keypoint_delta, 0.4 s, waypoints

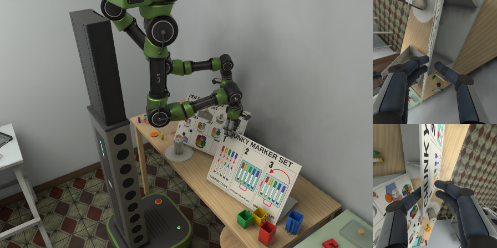R 189 903 1234, -17 96 -23, -57 -29 -77, 17, tips 0 -26 147, 12 8 147, -12 8 147. L 179 908 1547, -20 87 -44, 42 49 77, 11, tips 0 7 146, 12 -19 148, -12 -21 149. Base. Camera 1169, -2 56 83, 100 3 0

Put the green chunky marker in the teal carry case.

R494498491493495490513505515t500526489i500484492m500485492 L499498503498495494507506510t500475484i500525489m500529487 B500500500
